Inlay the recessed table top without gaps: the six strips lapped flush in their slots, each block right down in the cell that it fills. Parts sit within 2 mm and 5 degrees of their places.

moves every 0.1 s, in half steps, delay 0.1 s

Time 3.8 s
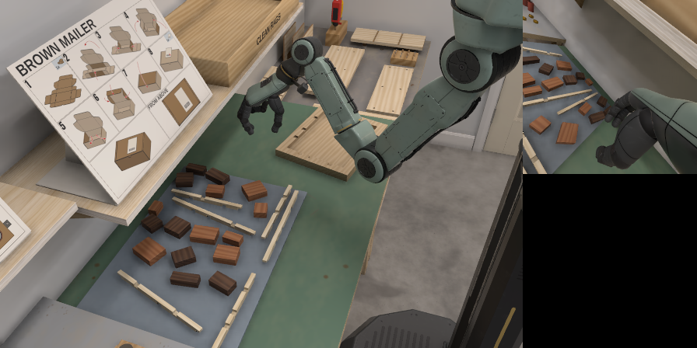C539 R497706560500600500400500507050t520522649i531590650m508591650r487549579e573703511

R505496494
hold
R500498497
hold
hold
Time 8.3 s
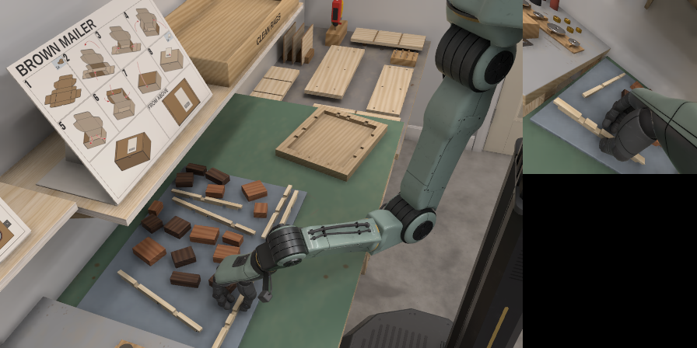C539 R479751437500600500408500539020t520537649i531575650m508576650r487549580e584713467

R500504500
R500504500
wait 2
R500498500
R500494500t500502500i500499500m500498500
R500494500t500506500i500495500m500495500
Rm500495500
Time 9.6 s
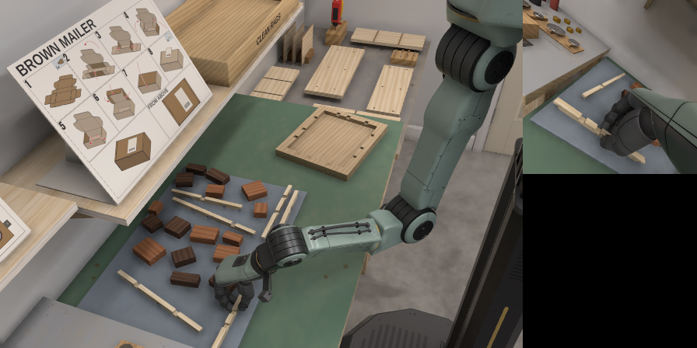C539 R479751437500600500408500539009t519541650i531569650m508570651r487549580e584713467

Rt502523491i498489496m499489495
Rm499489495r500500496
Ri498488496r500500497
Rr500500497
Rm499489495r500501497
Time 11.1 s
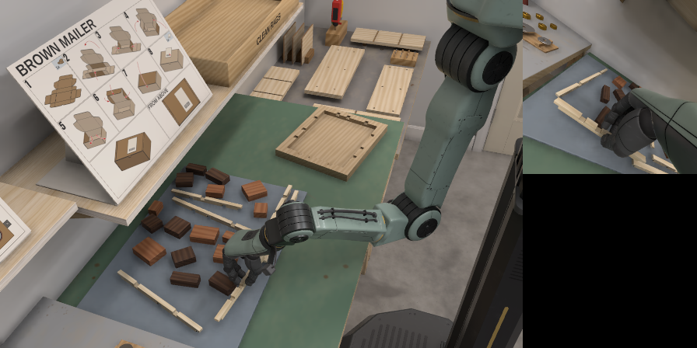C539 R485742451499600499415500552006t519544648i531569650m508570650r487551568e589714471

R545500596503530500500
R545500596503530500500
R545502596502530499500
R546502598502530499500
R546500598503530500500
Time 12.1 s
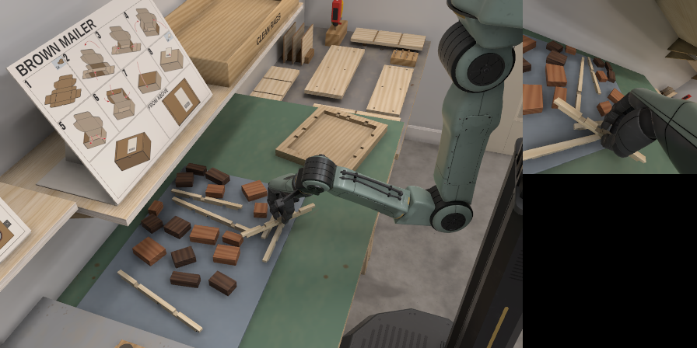C539 R511742504498600500456499590006t519544648i531569650m508570650r487551568e610715476

R545502596502530499500
R545502596503530500500
R546500598504530499500
R544500599504530499500
R543500597504530499500
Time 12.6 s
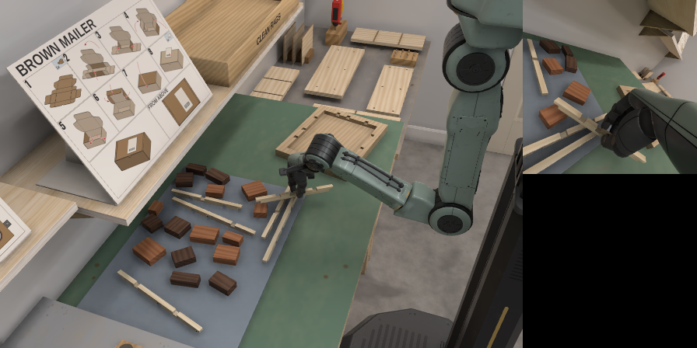C539 R524742531499600501483499598006t519544648i531569650m508570650r487551568e610715474

R543500597504532499500
R543500597503532498500
R544500599502530499500
R544500599503530500500
R546498598504530499500
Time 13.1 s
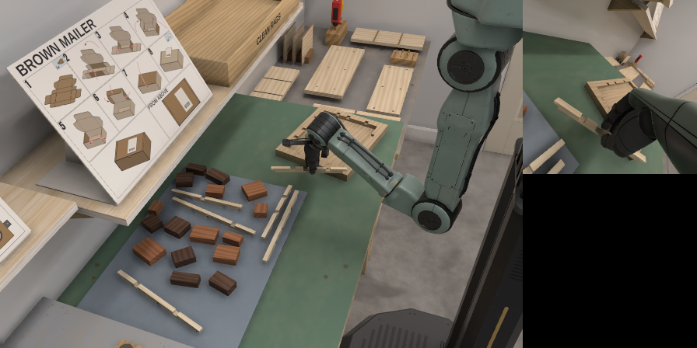C539 R536742557499600502512498599006t519544648i531569650m508570650r487551568e602715477

R546498598503530498500
R543500597503530498500
R541500598503530498500
R541498594503528498500
R539498588504526499500
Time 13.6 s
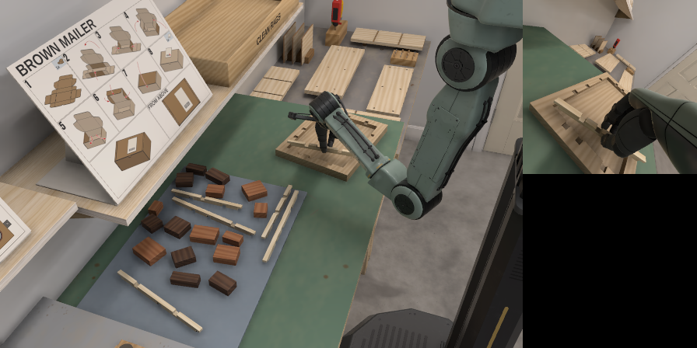C539 R549742584500600503539497592006t519544648i531569650m508570650r487551568e592714489

R534504574504522499500
R527508557502518499500
R517514537502512499500
R509516523502506499500
R504510509502502499500
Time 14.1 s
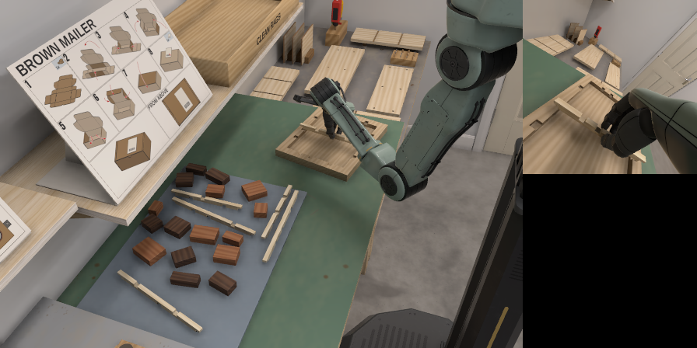C539 R557744601501600503556496583006t519544648i531569650m508570650r487551568e587711501

R500502503
hold
hold
R500502500503500500500i497488495r500501499
R501506502
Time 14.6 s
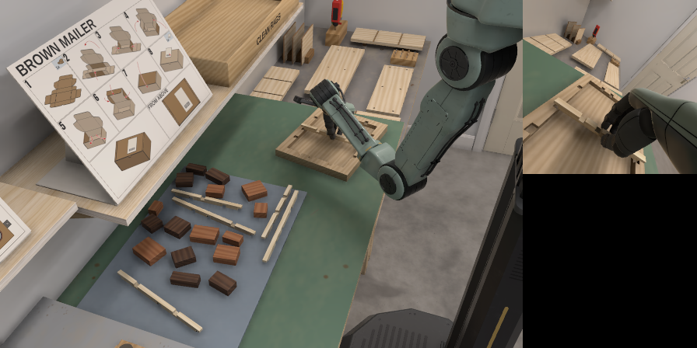C539 R558745603502600504556496583006t519544648i531569650m508570650r487551568e587711502

R500508500
R500510500
R502508496
R504506495
R502508496
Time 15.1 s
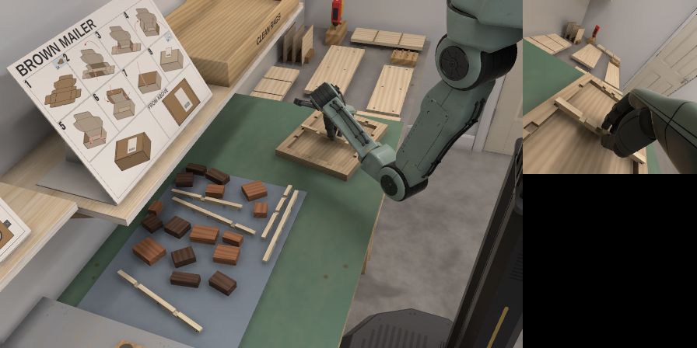C539 R558747603502600505556495582006t519544648i530569650m507569650r487552567e588711501

R500508497
R502506499
R504504502
R505502504
R504502505
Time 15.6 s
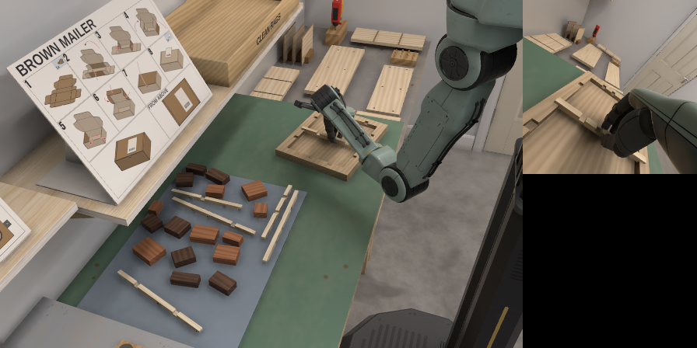C539 R558749603502600505556495583006t519544648i530569650m507569650r487552567e588711500

hold
R500502503
R497500500
R497500500
R496502498
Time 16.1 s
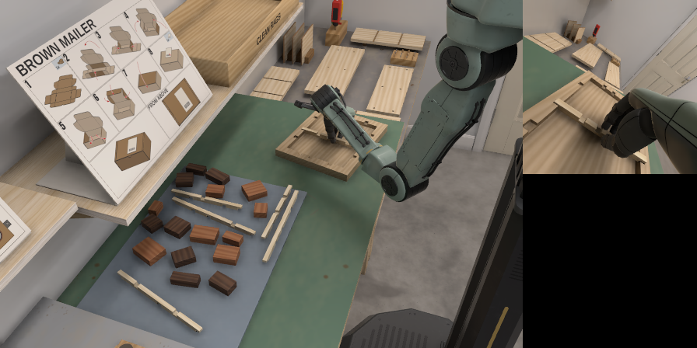C539 R558749603502600505556495582006t519543648i530569650m507569650r487552567e588711501

R496502495
R499500496
R500502497
R503502500
R504502502
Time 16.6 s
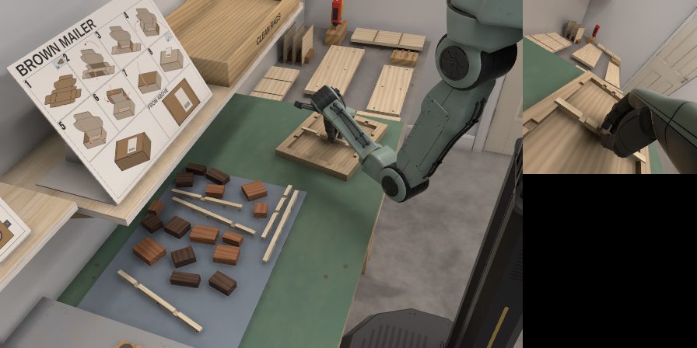C539 R558750603502600505556495582006t519544648i530569650m507569650r487552567e588711500

R501502502
R499504498
hold
hold
hold
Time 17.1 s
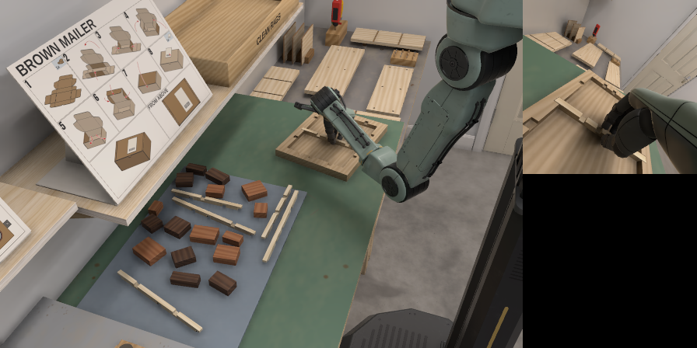C539 R558750603502600505556495582006t519544648i530569650m507569650r487552567e588711500

Rt501511497i499494498m500495498
Rt500499500i500499500m500499500
Ri500501500m500501500
hold
Rt500500499i500501500m500501500
Rt500499500i500501500m500501500
Rt500497500i500503500m500503500
hold
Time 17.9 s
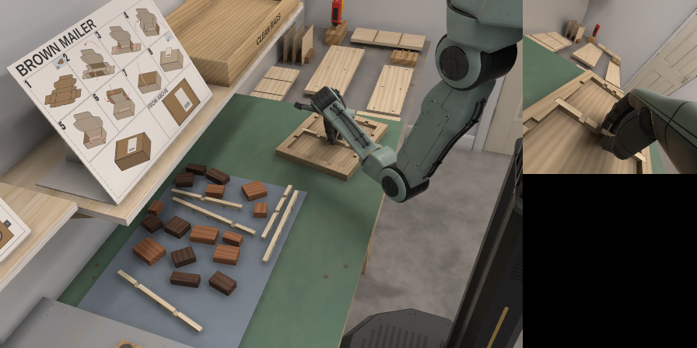C539 R558750603502600505556495582012t519541648i530572650m508572650r487552567e588711500

Rr500499503
Ri500501500r500498506
R500492500t500499500r500499507
R500480500r500499507
R498470497t500498501i500501500m501502500r500499506
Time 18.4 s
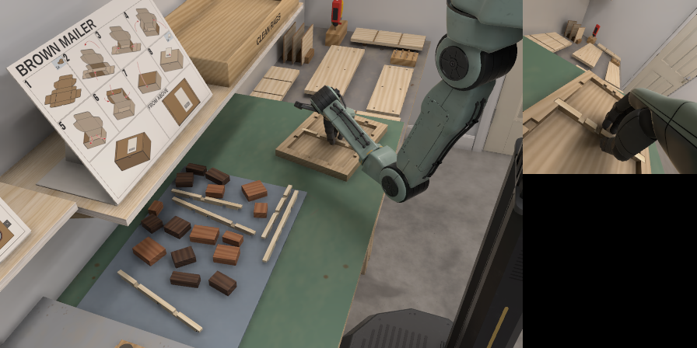C539 R558749603502600505556495582016t519538648i530574650m508574650r487550574e588711500

R492462489500496500500r500499504
R481466477500486500500t501499500r500499503
R467480462500478500500
R458492449500472500500
R451498439500466500500
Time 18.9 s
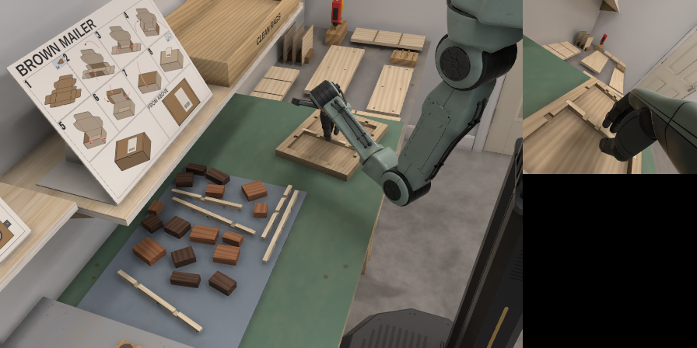C539 R553741596501600506546494589019t520537649i530575650m509576650r487548580e588712498

R446500435498464501500
R446500435498464501500
R446500435497462500500
R446502435497462500500
R446500435498464501500
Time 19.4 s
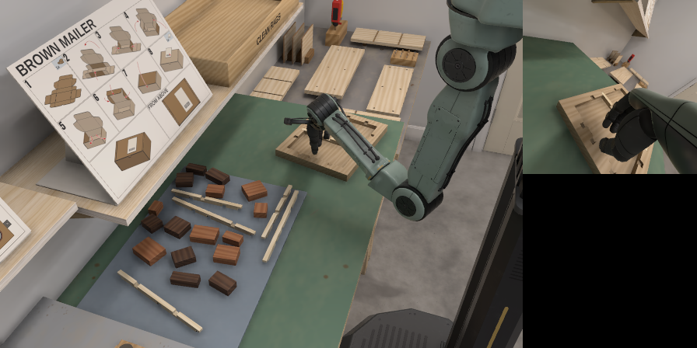C539 R538741579500600505513495599020t520537649i530575650m509576650r487548580e593714487

R446502433498464501500
R446500435498462501500
R446500435498462501500
R446500435498464501500
R446502435497464502500
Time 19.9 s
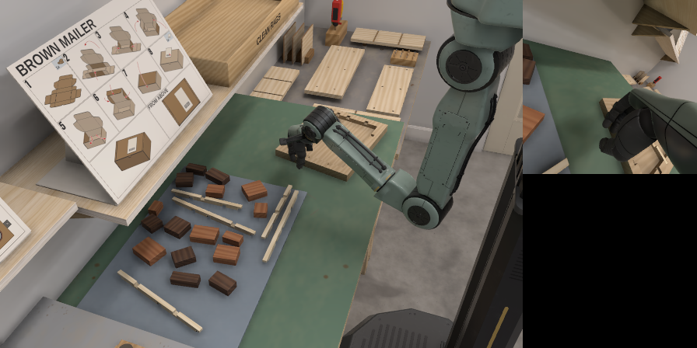C539 R523741560499600505478495597020t520537649i530575650m509576650r487548580e598715480

R443502435496462501500
R444500437497462500500
R446500435498464501500
R446500435498464501500
R446500435498462501500
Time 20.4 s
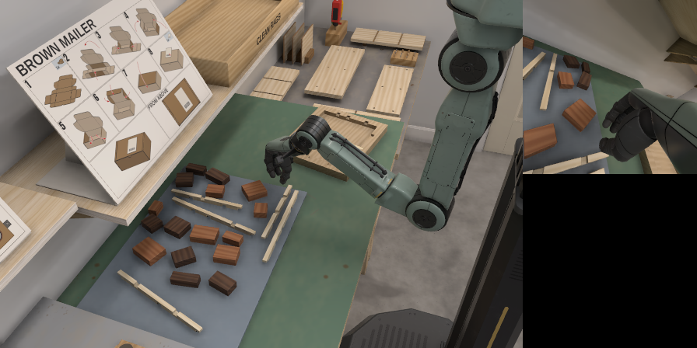C539 R508741542498600503446496584020t520537649i530575650m509576650r487548580e600715478

R443500435498462501500
R443502435497464500500
R443502435497464500500
R446500435498462501500
R446500435498462501500
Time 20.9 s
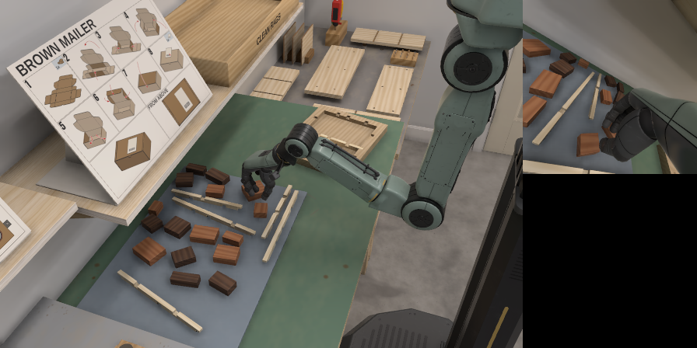C539 R492741524498600502420497560020t520537649i530575650m509576650r487548580e596715479

R444500437497462500500
R443500435497464500500
R443500435498464501500
R443500435498462501500
R443498435498462501500
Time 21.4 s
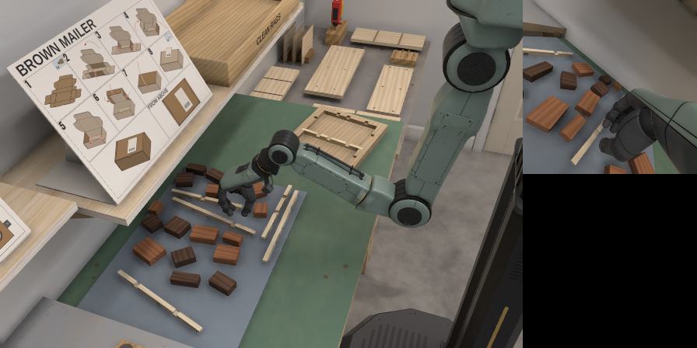C539 R477741507498600501404498528020t520537649i530575650m509576650r487548580e588714481

R445500434497464500500
R446500435497464500500
R444500437498462501500
R443498435498462501500
R443498435498464501500
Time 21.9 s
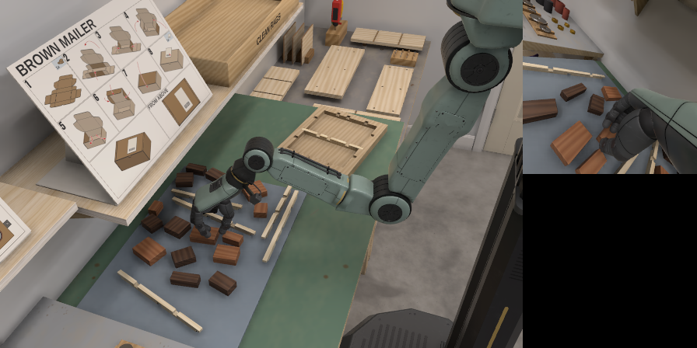C539 R462742488499600500400499492020t520537649i530575650m509576650r487548580e575711482

R443498435500464500500
R443500435500464500500
R443500435497464500500
R444498437497464500500
R444498437498462501500
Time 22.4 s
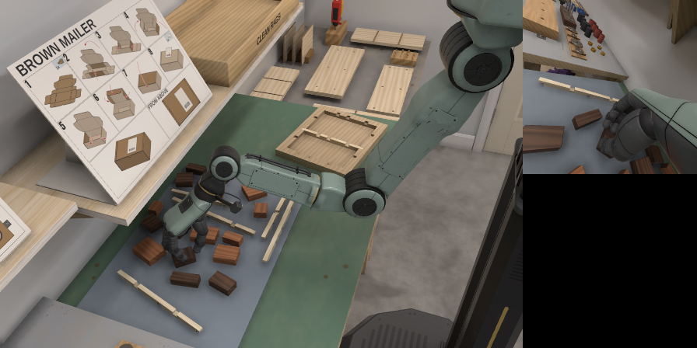C539 R447742470500600500409500459020t520537649i530575650m509576650r487548580e558705481

R443498435498462501500
R444498437498464501500
R447498440500468500500
R454500447500472500500
R462502458498476501500
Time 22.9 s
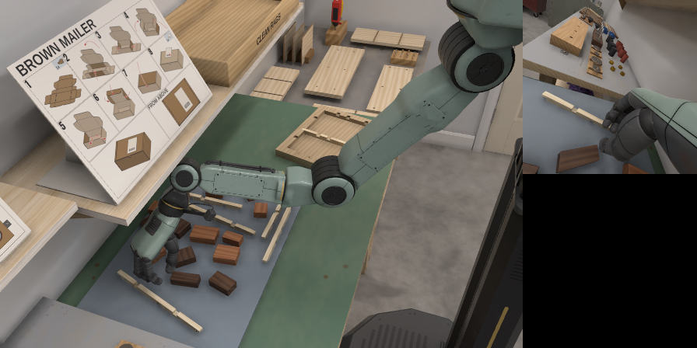C539 R432742453501600500428501431020t520537649i530575650m509576650r487548580e538692477

R472506468498480501500
R480508480498488501500
R487508489500494503500
R496504495
hold
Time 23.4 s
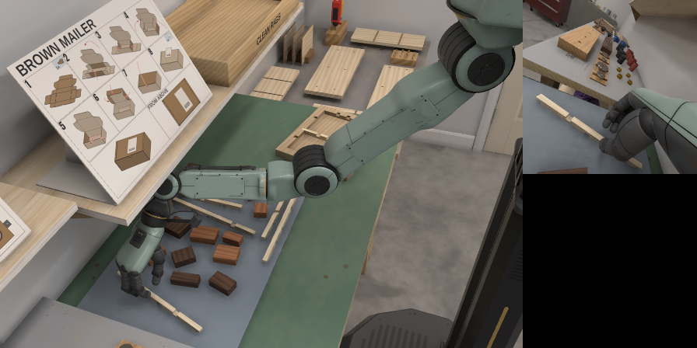C539 R426744447500600500438500422020t520537649i530575650m509576650r487548580e527682475

hold
hold
R500522500
R500540497
R500536497
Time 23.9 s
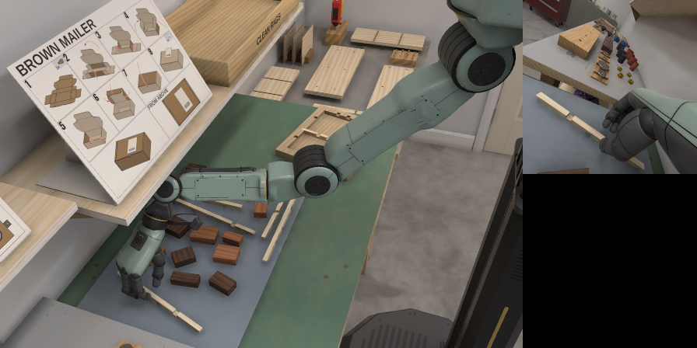C539 R427747446500600500437500422020t520537649i530575650m509576650r487548580e527682475

R499522498
R500510500500500500500
hold
hold
Rt500502500i500498500m500497500
Rt500505500i500495500m500494500
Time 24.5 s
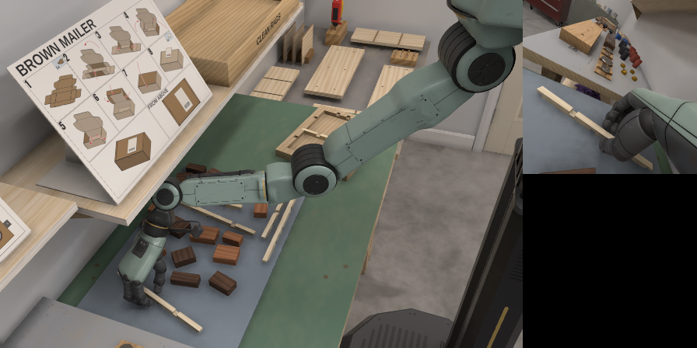C539 R426751446500600500437500422020t520537649i530575650m509576650r487548580e526681475

Ri500495500m500494500
Rt500504500i500494500m500494500
Rt500504500i500494500m500494500
Rt500501500i500498500m499498499
Rt501509497i499497498m499496497r500500498
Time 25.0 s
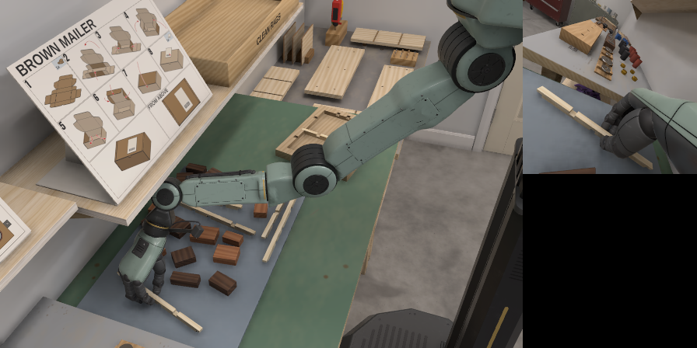C539 R426751446500600500437500422009t520540649i531568651m509569651r487548580e526681475

Rt502518494i499493497m499493496r500500496
Rt502524491i498490496m499489495
Rt502522492i498489496r500500496
R500500500t502522492i498488496r500500497
Rr500500497
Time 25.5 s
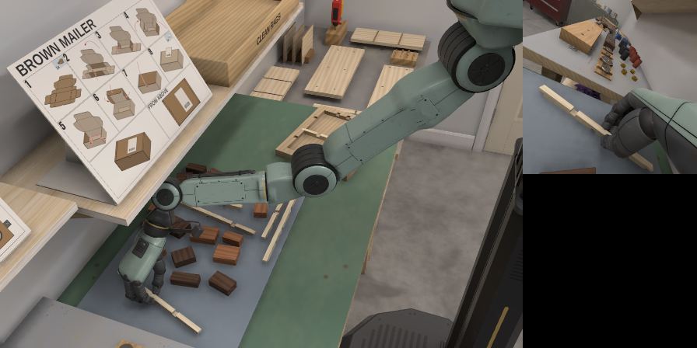C539 R426751446500600500437500422006t520543648i530568650m508568650r487548575e526681475

Rr500501497
R500498500
R500486500r500501497
R501474502
R506462508r500501497
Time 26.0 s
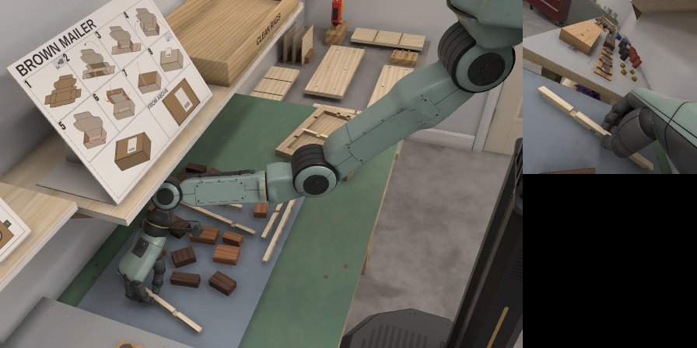C539 R426750446500600500437500422006t520542648i531568650m508568650r487549571e527681475

R513458518500504500500
R527470540500510500500
R546488563499516498500r500501499
R557496579499520498500
R560500587499520498500
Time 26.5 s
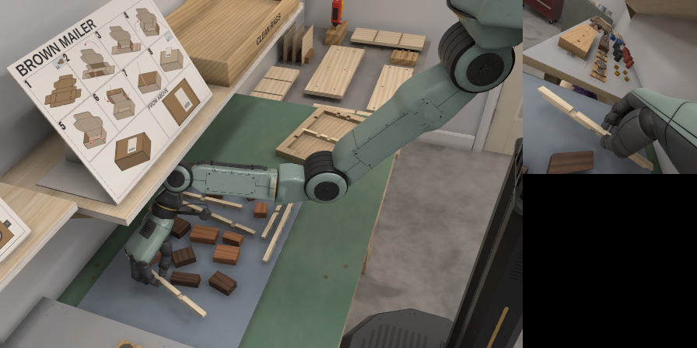C539 R432742454499600500432499427006t520542648i531568650m508568650r487551568e535690478

R563502590499520498500
R563502590500522500500
R563502590502522499500
R564502589500522497500
R563502590500522497500
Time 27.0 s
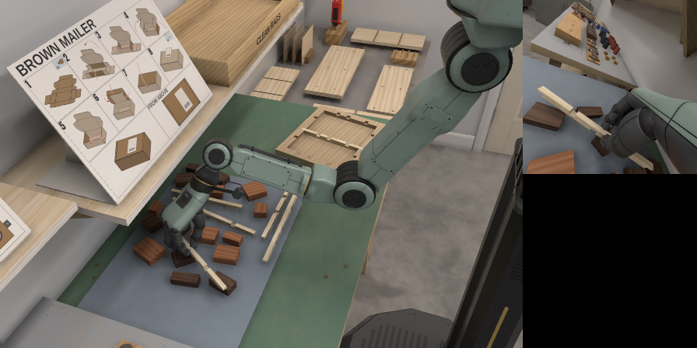C539 R449741478498600499419498442006t520542648i531568650m508568650r487551567e555703485

R563502590500522497500
R563502590499522498500
R563502590500522500500
R563502590502522499500
R563502590500522497500
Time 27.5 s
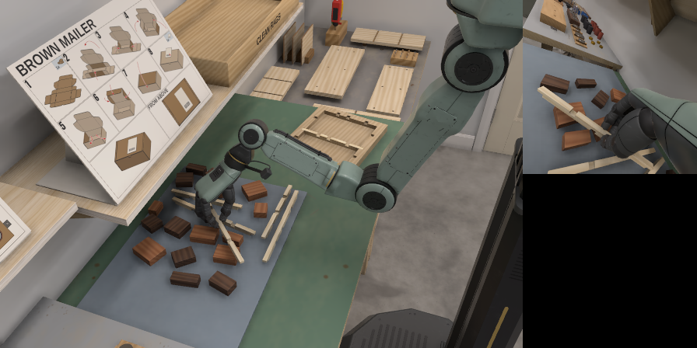C539 R467741503498600498408498460006t520542648i531568650m508568650r487551567e570709490

R563502590500522497500
R563502590502520499500
R563500590500520500500
R564502592500522500500
R563502590502522499500
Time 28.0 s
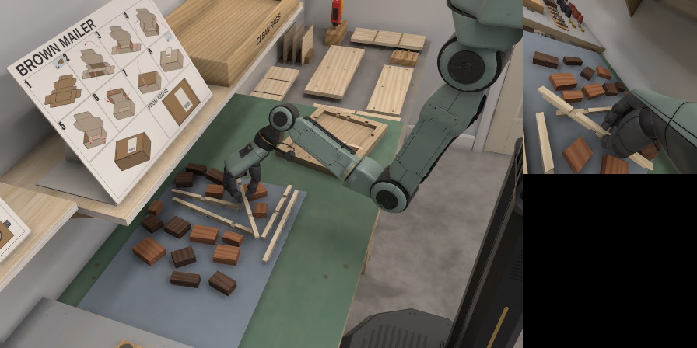C539 R484742527498600498402497479006t520542648i531568650m508568650r487551567e581711492

R563502590500522497500t501522492i497488495
R563500590502522499500
R563500590502522499500
R564502589502522499500
R563500590500522500500
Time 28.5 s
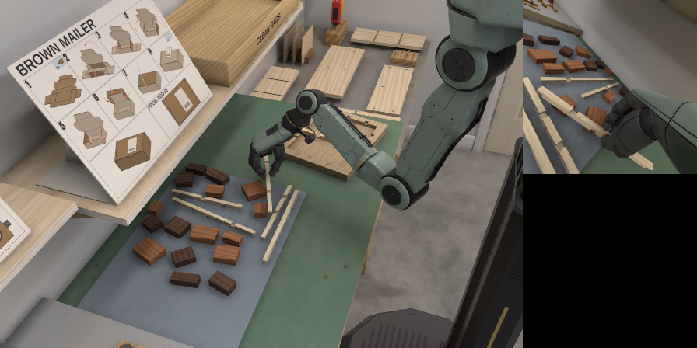C539 R502742552497600499400497500006t519542648i530568650m508568650r487551567e587712495

R563500590500522500500
R563502590502522499500
R563500590502522499500
R563500590502522499500
R563500590502522499500
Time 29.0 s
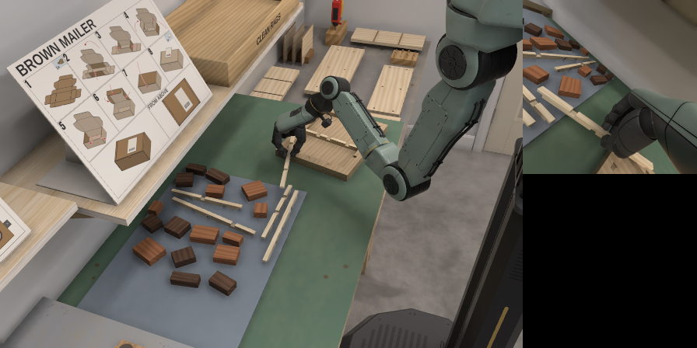C539 R519742576496600499402496521006t519542648i530568650m508568650r487551567e590711502

R563500590502522499500
R563500588502522499500
R562500589502522499500
R559500585502522499500
R556500578502520499500
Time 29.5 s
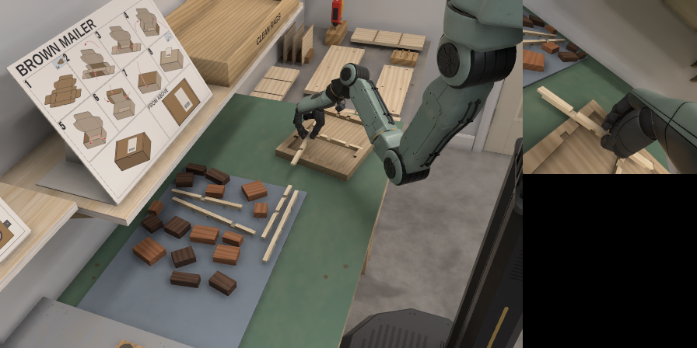C539 R537742601496600500409496540006t519542648i530568650m508568650r487551567e592708513

R548502566502516499500
R537508552502514499500
R523514532502510499500
R513516518
R503510508501502502500
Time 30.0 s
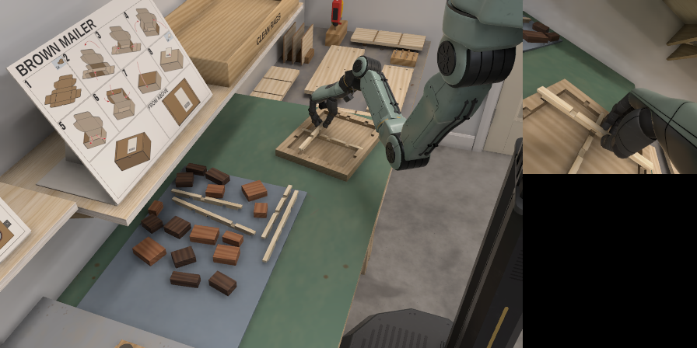C539 R549744617496600500415497553006t519542648i530568650m508568650r487551567e594704522

hold
R500500500502500499500
hold
hold
R500502497500504500500
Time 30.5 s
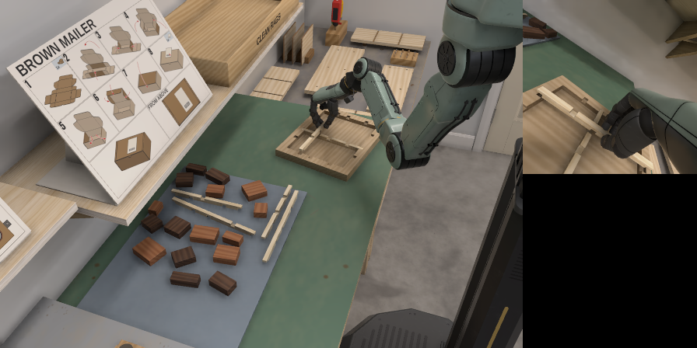C539 R549745618496600501416496554006t519542648i530568650m508568650r487551567e595704522

R502504496500506500500
R502508499
R500510500
R496508498
R495506496
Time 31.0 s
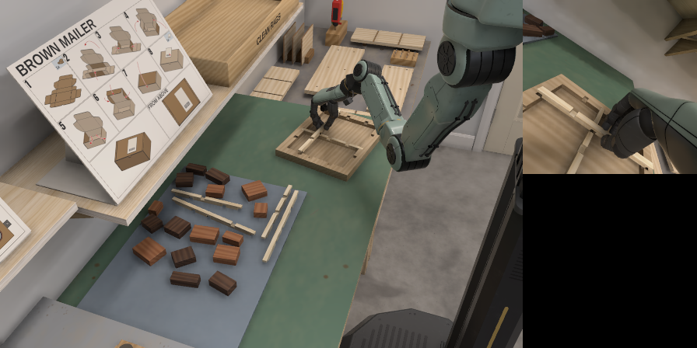C539 R550747618496600501417496556006t519542648i530568650m508568650r487551567e595704521

R496506498
R499506498
R502504499
R504502499
R504502499
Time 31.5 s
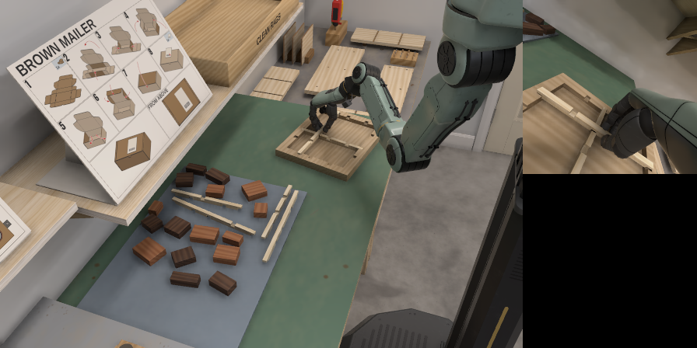C539 R549748617496600501417496556006t519542648i530568650m508568650r487551567e594705520

R503502498
R504502499
R506502501
R501502502
hold
